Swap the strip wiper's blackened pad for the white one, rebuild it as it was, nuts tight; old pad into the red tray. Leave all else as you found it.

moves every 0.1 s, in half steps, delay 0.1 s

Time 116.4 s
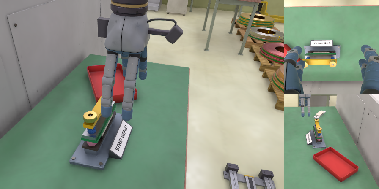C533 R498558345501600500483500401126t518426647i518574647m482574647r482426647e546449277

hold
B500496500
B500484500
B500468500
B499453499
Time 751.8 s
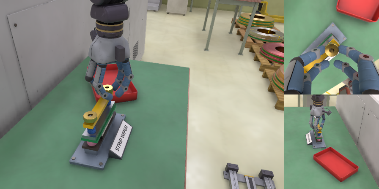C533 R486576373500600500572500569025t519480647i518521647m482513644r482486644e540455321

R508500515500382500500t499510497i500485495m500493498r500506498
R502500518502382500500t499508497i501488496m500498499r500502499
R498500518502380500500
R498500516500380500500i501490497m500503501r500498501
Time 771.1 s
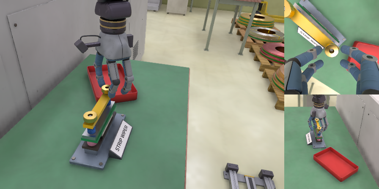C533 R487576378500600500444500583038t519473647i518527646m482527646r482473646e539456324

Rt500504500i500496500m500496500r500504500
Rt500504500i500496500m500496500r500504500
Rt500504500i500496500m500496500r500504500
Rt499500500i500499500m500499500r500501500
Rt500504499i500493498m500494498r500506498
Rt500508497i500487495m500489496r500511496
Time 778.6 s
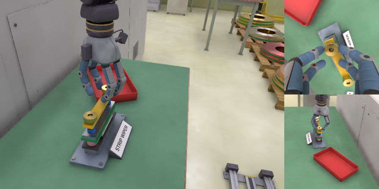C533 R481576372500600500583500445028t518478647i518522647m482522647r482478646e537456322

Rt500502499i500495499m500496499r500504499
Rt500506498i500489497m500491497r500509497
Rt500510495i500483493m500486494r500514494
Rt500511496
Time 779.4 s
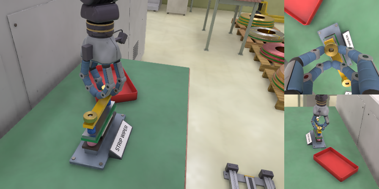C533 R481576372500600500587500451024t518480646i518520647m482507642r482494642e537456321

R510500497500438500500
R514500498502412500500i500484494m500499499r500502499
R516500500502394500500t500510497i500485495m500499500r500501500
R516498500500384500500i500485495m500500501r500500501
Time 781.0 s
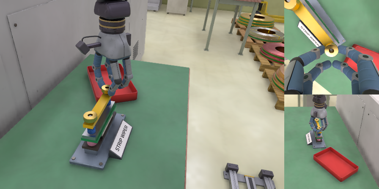C533 R486576379500600500419500558024t519480647i518520647m482508643r482493643e539457325

R483500508500382500500i502487496m500502501r500498501
R482500504500380502500t499506498i502490497m500504501r500496501
R482500498502380502500t499505498i502491497m500505501r500495501
R484498498502380502500i502493497m500504501r500496501
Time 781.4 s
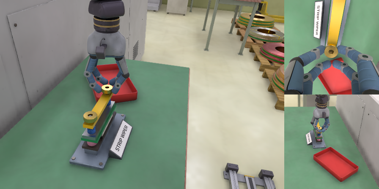C533 R482576380500600500402500479025t519479647i518520647m482510644r482490644e537458326

R483500492502382500500t499506498i502492497
R485500490502382500500t499508498i502490497m500498500r500502500
R488500485502382500500i502489496m500497499r500503499
R492498485500380500500t500507498i502492498m500499500r500501500
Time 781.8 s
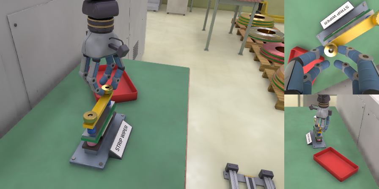C533 R480576378500600500449500414025t519479647i518519646m482511644r482489644e535458325

R494500483500380500500t500509497i502490497m500499499r500501499
R498500482500382500500t500506498i502493498m500503501r500497501
R500500482500386502500i502492498m500502501r500498501
R502500486500404500500t499505498i503494498m500503501r500497501
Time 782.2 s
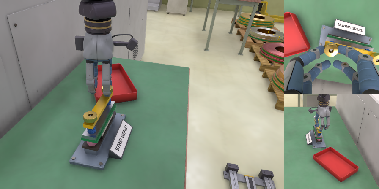C533 R479576375500600500528500404025t519479647i518520646m482512644r482488644e535457323

R505500489502428500500t499506498i503493498
R503500494500460500500t499507498i503491497m500499500r500501500
Ri503490497m500498499
R500500500500498500500t500508498i503491497r500502499
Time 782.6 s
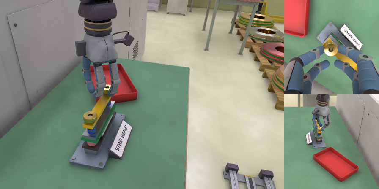C533 R480576373500600500558500418025t518479647i518520646m482512644r482488644e536457322

Ri503489497m500497499r500503499
Rt500510497i503487496m500496499r500504498
Rt500508498i502490497m500497499r500503499
R500500502500506500500t500503499i501497499m500501500r500499500
R500500502500514500500t500499500i500501500m500503501r500497501
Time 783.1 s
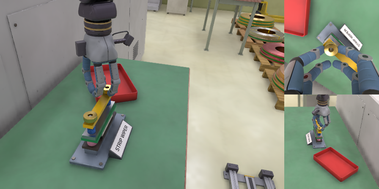C533 R480576373500600500558500418024t519479647i518520647m482509643r482492643e536457322

R498500504500528500500m500504501r500496501
R497500506500544500500t500499500i500501500r500497501
R497500510498574500500t500499500i500501500m500503500r500497501
R498500514498598500500t500497500i500503500m500504500r500496501
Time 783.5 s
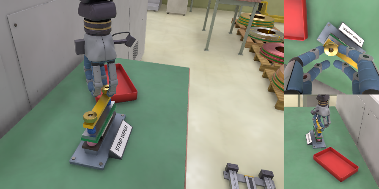C533 R479576374500600500542500409028t519477647i518521647m482512644r482488644e536457323

R500500518500612500500t500493499i500506499m500511501r500489501
R502500518500614500500i500506500m500512502r500487502
R506500515498616500500t500497500m500511502r500489502
R510502515498616500500r500493501
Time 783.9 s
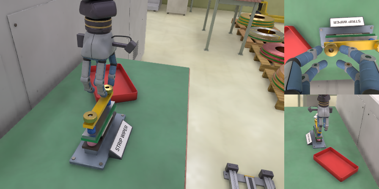C533 R479576378500600500461500408040t519471646i518527646m482522645r482478646e535458325

R512500513500616498500t500501500m500504501
R513500511500614498500t500501500r500498500
R515500506498614500500
R519500504498616500500
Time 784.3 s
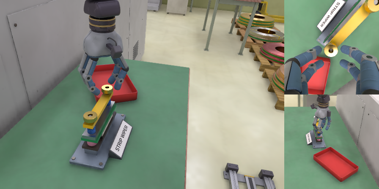C533 R481576380500600500410500456040t519472647i518528647m482527646r482473646e536458326

R518500500500616500500m500501500
R518500496500616500500
R515500492500614500500
R513500492498608500500
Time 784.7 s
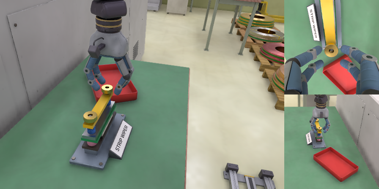C533 R485576380500600500406500534040t519472647i518528647m482528646r482473646e538457325

R507500495500570500500
R504500498500530500500
hold
hold
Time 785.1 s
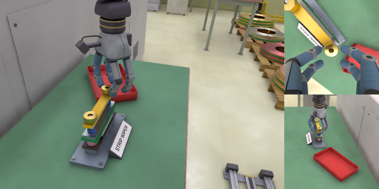C533 R487576379500600500436500577040t519472647i518528647m482528646r482473646e539456324

Rt500502500i500498500m500499500r500501500
Rt500505500i500495500m500495500r500504500
Rt500505500m500492500
Rt500505500i500495500m500495500r500504500
Rt500505500i500495500m500495500r500504500
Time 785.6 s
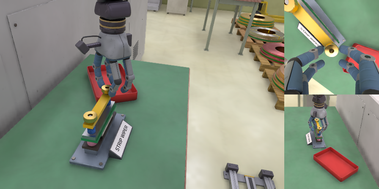C533 R487576379500600500435500576030t519477647i518523647m482522646r482476646e539456324

Rt500505500i500495500m500496500r500504500
Rt500501500i500499500r500504500
Rt500502499i500496499m500498499r500502500
Rt500507497i500489496m500493497r500507497
Rt500512496i500483494m500487495r500512495
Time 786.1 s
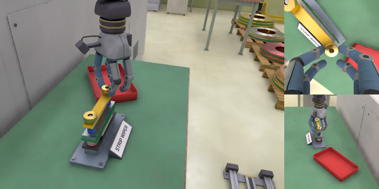C533 R487576379500600500435500576026t519479647i518522647m482518646r482481646e539456324

R500500500500498500500t500512496i500482494m500487495r500513495
R500500500500490500500t500512496i500482494m500490497
R498500502500478500500t500512496
R495500505500458500500m500498500r500502500
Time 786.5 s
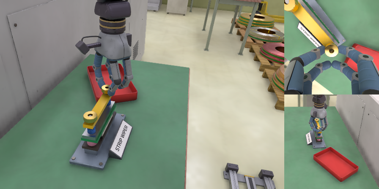C533 R487576379500600500432500573024t519481646i518521647m482506642r482492641e539456324

R493498505500440500500t499511496i500483494m500499500r500501500
R489498505500420500500t499510497i500484495m500501501r500500501
R487498508502404500500t499509498i500486496m500502501r500499501
R487500508502398500500t499508497i500488496m500503501r500497501
